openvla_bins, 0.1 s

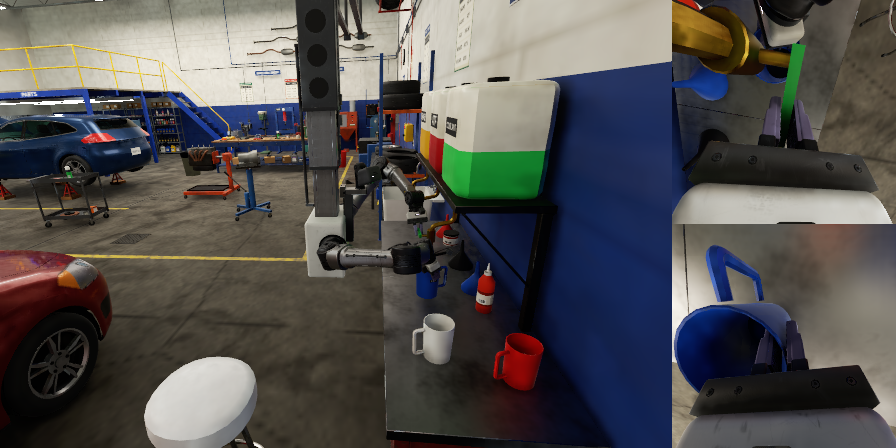R 461 243 1568, 42 79 45, 30 35 -89, 10. L 402 43 1631, 10 99 -10, -98 12 16, 12. Camera 931, -4 -94 -34

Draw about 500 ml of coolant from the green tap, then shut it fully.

128 128 128 128 128 128 0 128 131 128 115 128 129 0
